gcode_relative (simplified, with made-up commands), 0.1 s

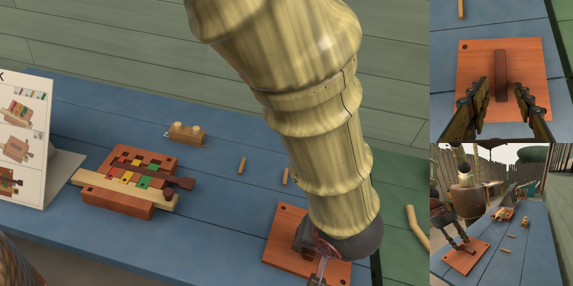R 602 -342 851, 45 15 -88, 32 -95 0, 42. Camera 160 -389 1450, 61 44 -66, 63 -77 7

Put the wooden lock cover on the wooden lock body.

G91 G1 X0.0 Y0.3 Z-1.4 A0.0 B0.0 C0.0 S38.7
